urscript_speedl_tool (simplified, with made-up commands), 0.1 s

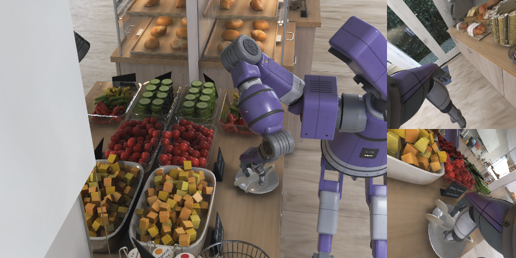R 159 1022 1256, 16 98 14, -67 0 75, 26, tips 15 18 124, 15 75 125, 7 44 74, -10 40 66. L 459 777 854, 0 100 0, 18 0 98, 96, tips 15 12 123, 21 -106 124, 4 -106 125, -13 -107 122. Camera 1063, -2 55 83, 100 3 0

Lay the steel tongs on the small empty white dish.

right: speedl(in_tool([-0.010, 0.000, -0.049, 0.00, 0.00, 0.00]), a=5)
right: rq_move(161)
right: set_thumb([0.000, -0.060, 0.000])
right: set_index([0.000, 0.060, 0.000])
right: set_middle([0.000, 0.000, 0.000])
right: set_ring([0.000, 0.000, 0.000])
left: speedl(in_tool([0.000, 0.000, 0.000, 0.00, 0.00, 0.00]), a=5)
left: rq_move(0)
left: set_thumb([0.000, 0.000, 0.000])
left: set_index([0.000, 0.000, 0.000])
left: set_middle([0.000, 0.000, 0.000])
left: set_ring([0.000, 0.000, 0.000])
